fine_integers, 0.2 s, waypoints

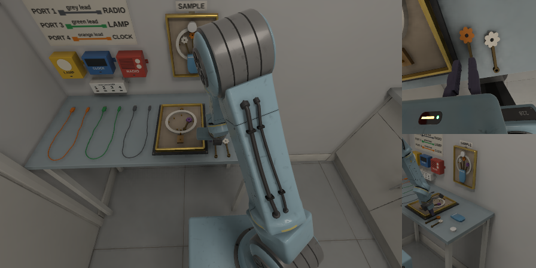R 472 98 54, 32 -2 -95, -5 -100 0, 15. Camera 16 181 671, 62 -3 -78, -5 -100 0
47182,9843,5426,30915,-781,5056,1500

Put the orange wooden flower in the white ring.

46664,9362,4827,30927,-718,5024,1500
